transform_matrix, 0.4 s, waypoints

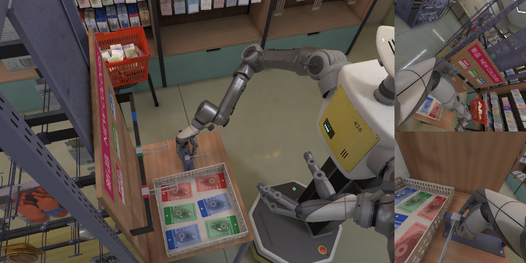R 601 -248 75, 6 49 -87, 100 -3 5, 18, tips 15 26 134, 17 75 136, 7 47 80, -10 43 72. L 457 182 672, 22 -96 -19, -88 -28 37, 104, tips 9 10 133, 25 -112 135, 6 -113 135, -11 -113 131. Camera 712 420 1252, -13 -55 -82, -97 24 0
right matrix: 0.004 0.998 0.056 0.601 0.873 -0.030 0.487 -0.248 0.488 0.047 -0.872 0.075; gripper: 0.018; thumb: 0.015 0.026 0.134; index: 0.017 0.075 0.136; middle: 0.007 0.047 0.080; ring: -0.010 0.043 0.072
left matrix: 0.411 -0.884 0.225 0.457 -0.079 -0.280 -0.957 0.182 0.908 0.375 -0.185 0.672; gripper: 0.104; thumb: 0.009 0.010 0.133; index: 0.025 -0.112 0.135; middle: 0.006 -0.113 0.135; ring: -0.011 -0.113 0.131

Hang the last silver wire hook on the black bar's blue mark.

right matrix: 0.003 0.998 0.057 0.602 0.869 -0.031 0.494 -0.249 0.495 0.048 -0.868 0.075; gripper: 0.010; thumb: 0.016 0.032 0.134; index: 0.017 0.069 0.135
left matrix: 0.410 -0.884 0.225 0.458 -0.079 -0.280 -0.957 0.182 0.908 0.375 -0.185 0.672
